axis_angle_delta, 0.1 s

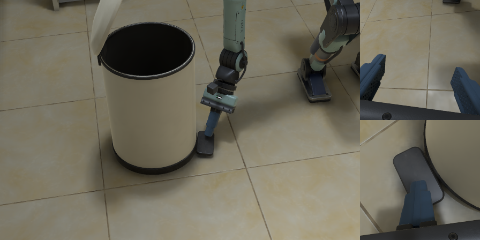R 168 -478 35, 44 -41 -80, -53 -84 14, 0. L 271 50 260, 18 -82 -55, -94 2 -33, 94. Camera 1427 -745 1232, -74 11 -67, 17 98 -3

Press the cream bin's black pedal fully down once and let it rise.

right position: 0.1 0.1 -0.4; rotation: 0.89 0.46 0.02 0.3
left position: 0.0 0.0 0.0
